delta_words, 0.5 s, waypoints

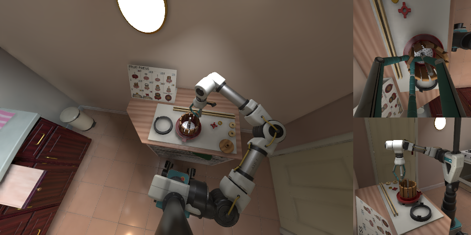R 140 751 400, 1 100 2, -75 2 -66, 6, tips 0 -15 199, 5 4 198, -5 4 198. Base. Camera 946, 0 90 44, 100 0 0

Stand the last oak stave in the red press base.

R left 1 down 30 near 1 tipaway 0 close 3t500520493i496485496m503486497 B500500500
